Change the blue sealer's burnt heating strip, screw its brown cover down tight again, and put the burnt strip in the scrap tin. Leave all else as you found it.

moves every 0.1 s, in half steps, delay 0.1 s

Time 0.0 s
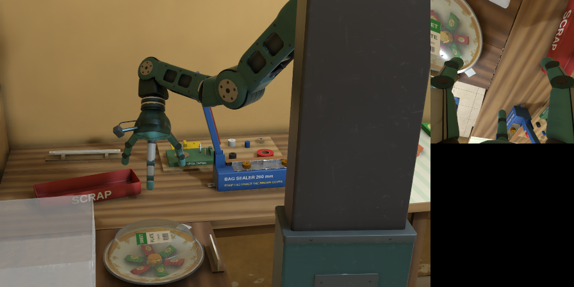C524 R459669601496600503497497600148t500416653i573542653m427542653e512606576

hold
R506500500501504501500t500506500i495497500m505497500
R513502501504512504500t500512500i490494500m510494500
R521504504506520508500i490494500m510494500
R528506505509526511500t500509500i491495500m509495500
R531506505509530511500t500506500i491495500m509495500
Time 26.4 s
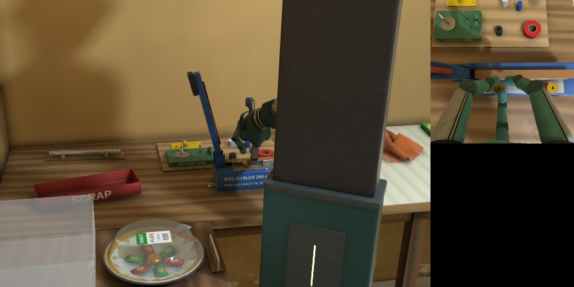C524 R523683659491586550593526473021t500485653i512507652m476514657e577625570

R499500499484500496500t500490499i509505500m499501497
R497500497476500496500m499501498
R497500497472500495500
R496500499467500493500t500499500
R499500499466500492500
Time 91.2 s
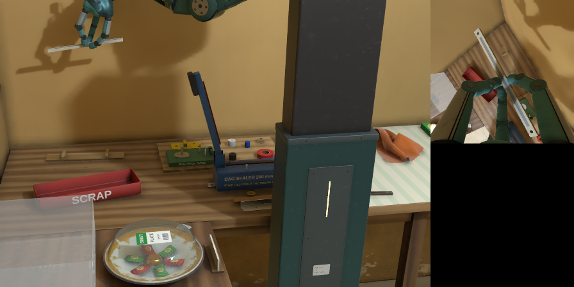C524 R402614705466594496576530558012t500489651i517510653m489506652e492581688

Ri491497496m505499498 B497500502
Ri491497496m505499498 B490500506
R500498497i491497496m505499498 B479500514
Ri491498497m505499498 B467499521
Ri491498497m505499498 B457499528
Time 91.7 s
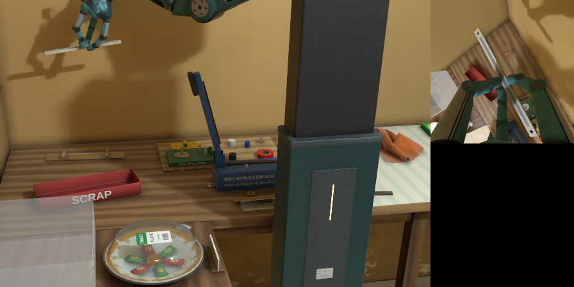C524 R401615696466594495574530560012t500489651i517510653m489506652e492581682

R501494484i491498497m505499498 B448499532
Ri491497497m505499498 B442498536
Ri491497496m505499498 B437498541
R503498500i491497496m505499498 B434497542
Ri491498496m505499498 B433497541
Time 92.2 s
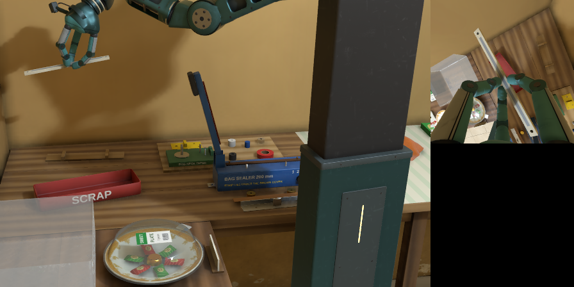C524 R401614643467594491566530569012t500489651i517510653m489506652e493581645

Ri491498497m505499498 B434497540
Ri491498497m505499498 B437498538
Ri491498497m505499498 B442498536
Ri491497496m505499498 B449498532
Ri491497496m505499498 B458499527
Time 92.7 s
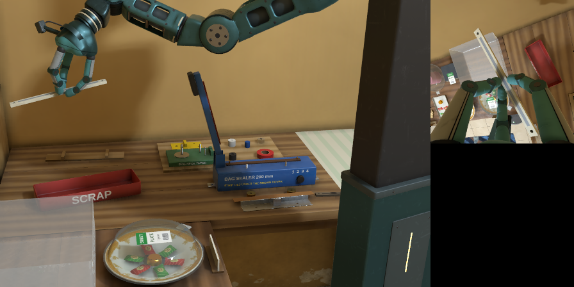C524 R411614585469594487555529578012t500489651i517510653m489506652e501581601

Ri491497496m505499498 B467499519
Ri491498497m505499498 B478499513
R497502509i491498497m505499498 B489500507
Ri491498497m505499498
Ri491497496m505499498
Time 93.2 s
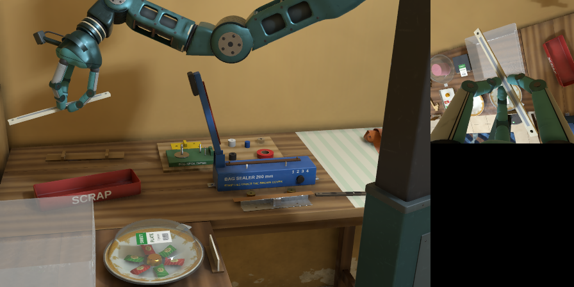C524 R417614565469594485550529581012t500489651i517510653m489506652e506581582

Ri491497496m505499498
Ri491497496m505499498
Ri491498497m505499498
Ri491498497m505499498
Ri491498497m505499498
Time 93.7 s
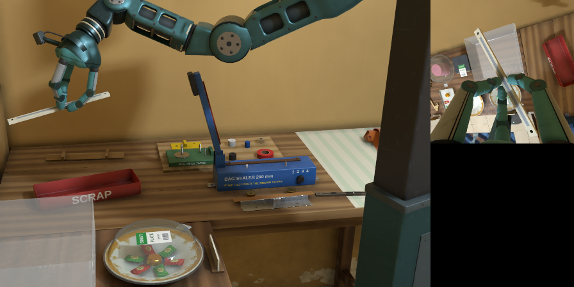C524 R416614566469594485550530581012t500489651i517510653m489506652e506581582

Ri491497496m505499498
Ri491497496m505499498
Ri491497496m505499498
R516508510501502504500i491498497m505499498
R539520526504502507500i491498497m505499498
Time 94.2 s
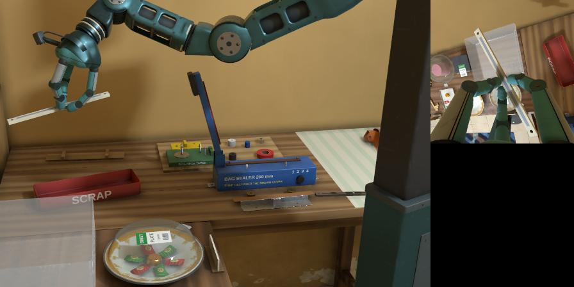C524 R416614566469594485550530581012t500489651i517510653m489506652e506581582

R560532544506504511500i491498497m505499498
R574540555507506515500i491497496m505499498
R583546561509506517500i490497496m506499498
R584546560510506515500t500502499i489497495m507499497
R583548558510506515500t500503499i488497496m507499497
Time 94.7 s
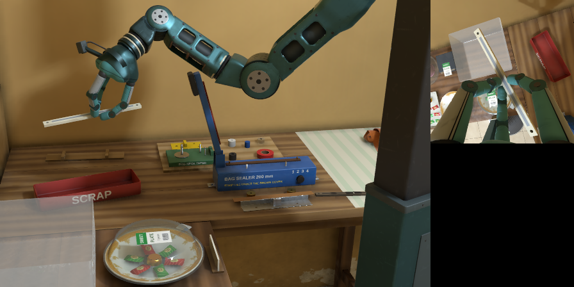C524 R434624579457590493550531581012t500489651i517510653m489506652e524603585

R583550555510506515500i488497496m507499497
R583548555510506513500i488497496m507499497
R583548555511506511500i488497495m507499497
R583548555510506510500i488497495m507499497
R586550555507506507500t500501499i491497496m505500498
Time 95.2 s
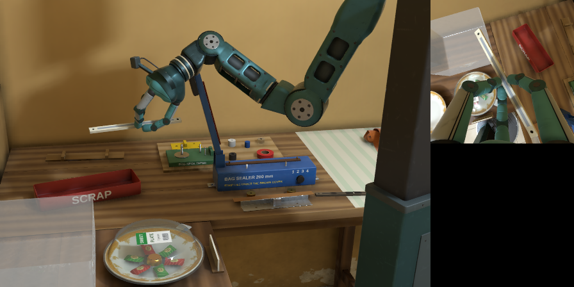C524 R456637594445584504551529581011t500490651i517510653m489506652e551619585

R584548557506504506500i491497496m505499498
R581548557504504501500i491498496m505500498
R579548560501506499500i491497496m505500498
R579546562500506497500i490497496m506499498
R579546565497506494500t500502499i489497495m506499497
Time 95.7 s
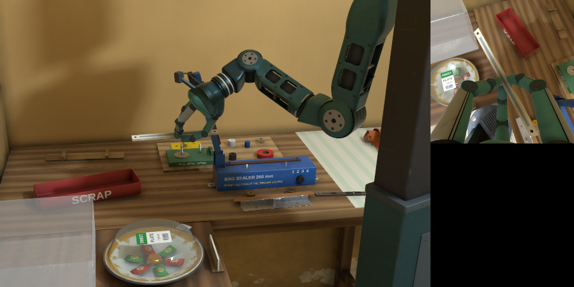C524 R479650610443582509554528579012t500489651i517510653m489506652e571624581

R579546565496506493500t500503499i488496495m507499497
R577544567494506492500i488497495m507499497
R576542568493506490500i488497495m507499497
R575542570493506490500i488497495m507499497
R575542570491506489500i488497495m507499497
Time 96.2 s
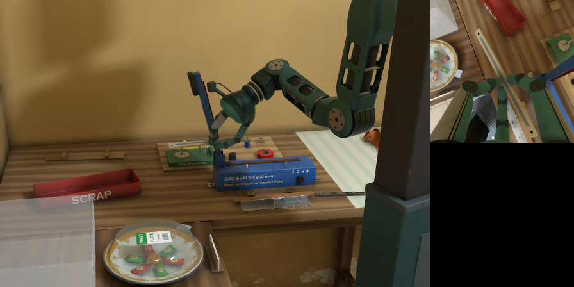C524 R500662628448585507559529575011t500490651i517510653m489506652e576625581

R575542572490506487500i488497495m507499497
R573542574490506487500t500502499i488497495m507499497
R573540574490506487500i488497495m507499497
R573540574490506487500i488497495m507499497
R570540574490506487500i488497495m507499497
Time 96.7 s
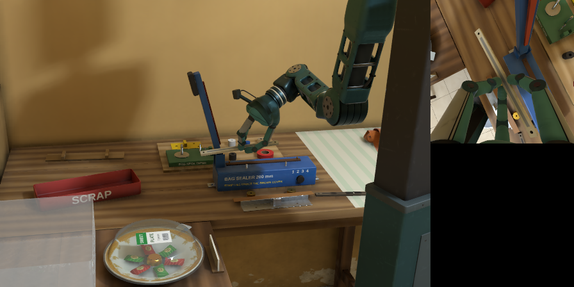C524 R521673647457590501566531569011t500490651i517510653m489506652e575623593

R570538574490508487500i488497495m507499497
R562532563491506489500i488497495m507499497
R545524546493504490500i488497495m507499497
R527516529496502493500i488497495m507499497
R514508517499502496500i488497495m506500498
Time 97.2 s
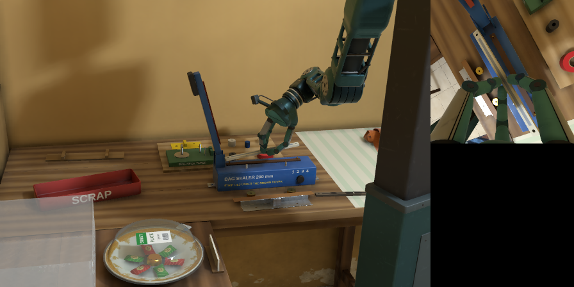C524 R537682663465593495572530563011t500490651i517510653m490506652e576616612

R507504507i488497495m506500498
Ri488497495m506500498
Ri488497495m506500497
R500500500t500501499i490497496m504500498
Ri491497496m504500498
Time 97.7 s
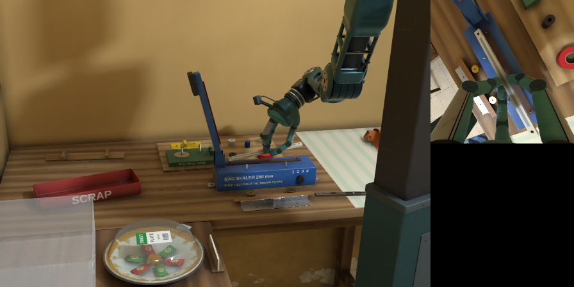C524 R538683664466594495572530562011t500490651i517510653m490506652e577614616

Ri491497497m504500499
Ri491497497m504500499
Ri491497497m504500499
Rm504498498
hold
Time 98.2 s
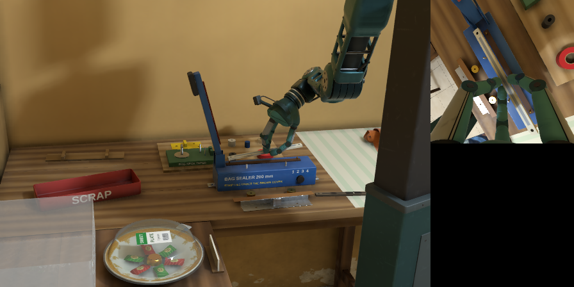C524 R538683665466594495572530562012t500490651i517510654m489506652e577614616

hold
R500500500499502501500
R499496504494502506500
R499492510490502510500
R500490514489504511500
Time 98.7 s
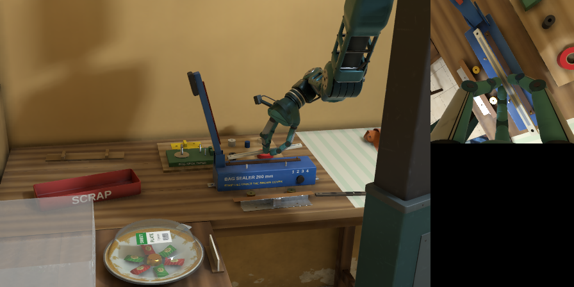C524 R538682665463593493572533561012t500490651i517510654m489506652e577614617

R499492513489504511500
R499494507493502507500
hold
hold
hold
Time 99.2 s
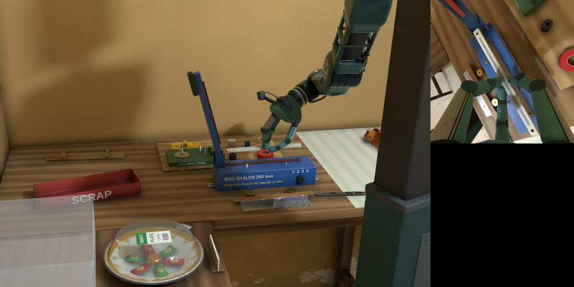C524 R538681667457589488571542557012t500490651i517510654m489506652e578609624

R500504500
R501516501e500516500
R500528503e501532499
R500530500e500534497
R500516500e501518499
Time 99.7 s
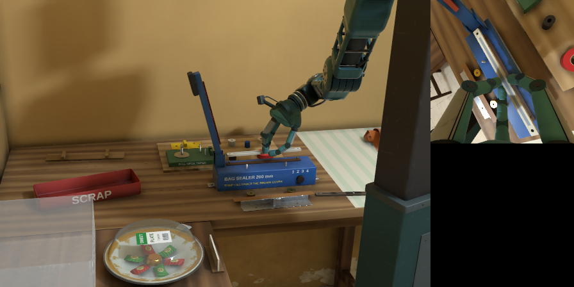C524 R538685667457590488571542557012t500490651i517510654m489506652e578613624

hold
hold
hold
hold
R499508501500502503500
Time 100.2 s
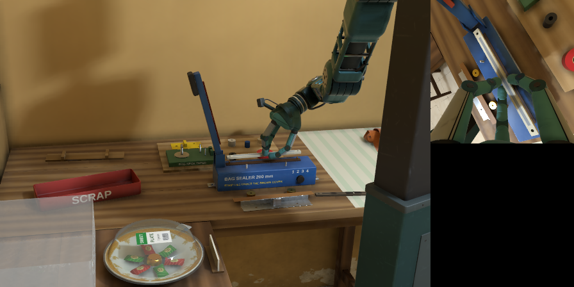C524 R538686667457590488571542557012t500490651i517510654m489506652e578615624

R499516501501502504500
R500518500
R500514497
R499510499
R500506500
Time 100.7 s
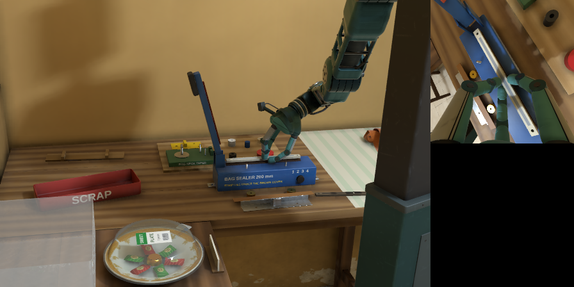C524 R538690667455589489571543556012t500490651i517510654m489506652e579613626

hold
hold
hold
Rt500499500i493496497m503499498
Rt500495501i497498498m497501500
Rt500489501i502501498m492505500
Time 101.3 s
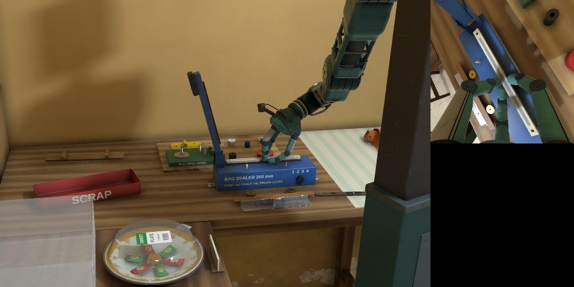C524 R538690667455589489571543557012t500489651i517510654m489506652e579613627

Rt500488501i504502499m491505500
Rm491505501
Rm493504501
R500502500m493504501
hold
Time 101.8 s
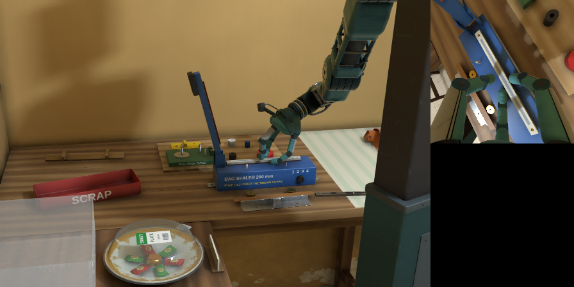C524 R538690667455589489571543557028t500477652i520512652m482510651e578613627

R500492500m493504502
R500476500
R500472494499504499500m498501501
R498478484497510494500m502499500
R498486473494518489500m504498500
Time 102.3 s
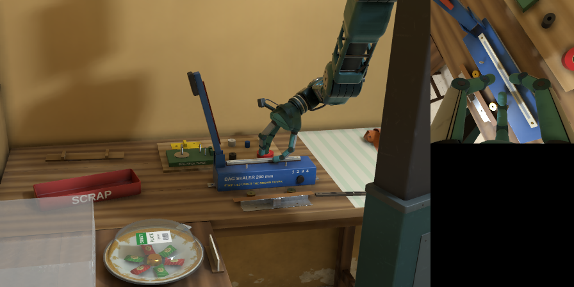C524 R538686666456589489572542555034t500476652i521512652m476514653e579616623

R499492463493524485500
R499496458493528485500
R498498456493528485500
R498498456494530483500
R499500458494530483500
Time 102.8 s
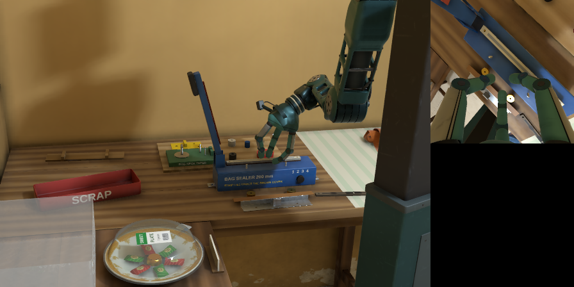C524 R538684656467594492588534533031t500476652i521512652m479512653e578626603

R499502458494530483500
R499504458497532483500
R499506455497532483500
R501506453497530483500
R505512452498530484500
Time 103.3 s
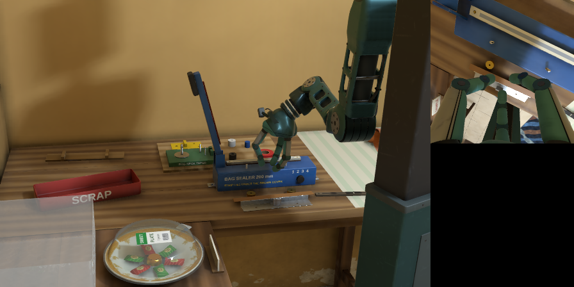C524 R538685644481598495598519504031t500476652i521512652m479512653e579630585

R511520449501532484500
R513524449501532484500
R513524446501530484500
R512522453501526487500
R508516466501520490500
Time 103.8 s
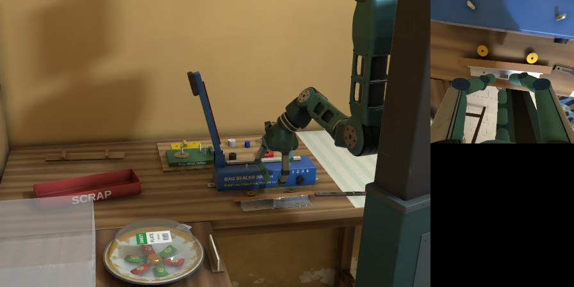C524 R541690632494600499597506478031t500476652i521512652m479512653e583630567

R504510479501514493500
R503506489501508496500
R503504494
R500502497500502500500
hold
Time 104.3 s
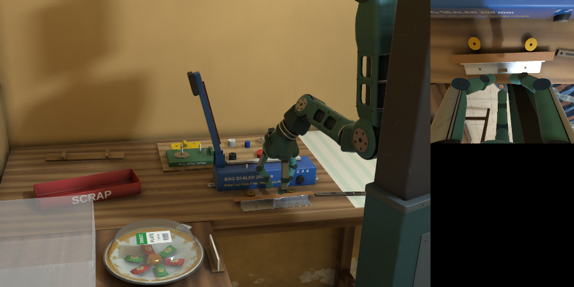C524 R542693626499600500594501467031t500476652i521512652m479512653e587629561

hold
hold
R499516507500496500500t500504500i496498500m505497500
R497530514500494500500
R496538516t500504500i496498500m505497500
R499538510500498500500t500501500i499499499m502499499
